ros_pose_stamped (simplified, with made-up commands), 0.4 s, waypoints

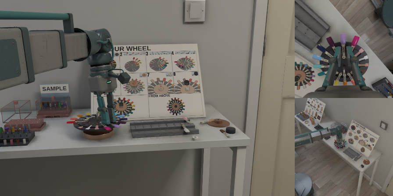R 614 -276 65, -9 -11 -99, -74 67 0, 13. Base. Camera -156 -327 323, 96 -9 -25, -9 -100 -1
pose: {position: {x: 0.6142, y: -0.2759, z: 0.0648}, orientation: {x: 0.406, y: -0.911, z: 0.030, w: 0.064}}
gripper: {position: 0.0133}
base: {forward: 0.0000, left: 0.0000, turn_left: 0.000}

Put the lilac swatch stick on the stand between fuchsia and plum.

pose: {position: {x: 0.6114, y: -0.3057, z: 0.0848}, orientation: {x: 0.459, y: -0.886, z: 0.027, w: 0.057}}
base: {forward: 0.0000, left: 0.0001, turn_left: 0.000}
